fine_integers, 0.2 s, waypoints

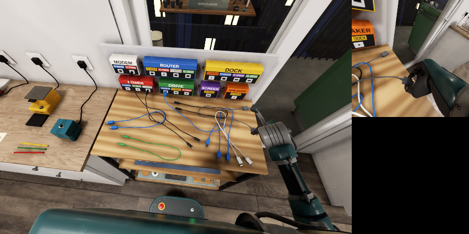R 461 -336 65, 23 16 -96, 53 -85 -1, 7, tips 15 32 124, 15 63 125, 7 45 63, -10 43 56, -22 42 51. Base. Head 6 57. Camera 121 2 665, 54 6 -84, 10 -100 0
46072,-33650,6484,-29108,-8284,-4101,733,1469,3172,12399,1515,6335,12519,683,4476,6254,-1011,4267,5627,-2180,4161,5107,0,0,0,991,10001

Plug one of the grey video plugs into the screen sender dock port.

45027,-33251,5484,-29907,-6158,-3925,0,1669,4072,12099,1715,5335,12219,680,4478,6246,-1023,4288,5597,-2168,4229,5033,-37,-44,4,984,10001
